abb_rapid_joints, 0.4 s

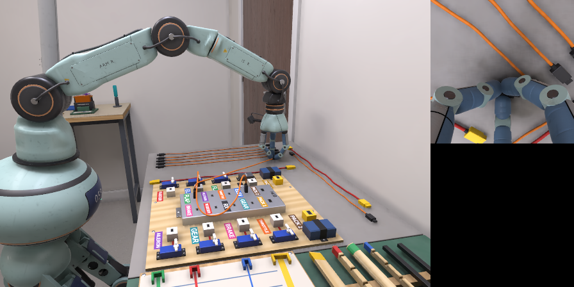R joints -3 54 57 0 61 -8, 639 37 17, 0 0 -100, 98 20 0, 5, tips 0 -9 145, 9 1 144, -11 7 145. Torso joints 270. Base. Camera 302 -831 367, 15 94 -31, 98 -17 -4
MoveAbsJ [-3.2,54.2,57.1,-0.4,60.8,-8.2], vmax, fine, tool0;
g_MoveTo 4.6;
Set_thumb [0.0,-8.7,145.0];
Set_index [9.2,1.5,144.4];
Set_middle [-10.7,7.0,145.4];
Set_torso [269.9];
Set_base [0.0,0.0,0.0];

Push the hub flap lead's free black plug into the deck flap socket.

MoveAbsJ [-3.3,54.6,56.4,-0.4,60.9,-11.5], vmax, fine, tool0;
g_MoveTo 0.0;
Set_thumb [0.0,-1.1,141.1];
Set_index [-0.7,-1.0,139.2];
Set_middle [0.9,-0.4,138.7];
Set_base [0.1,0.0,0.0];
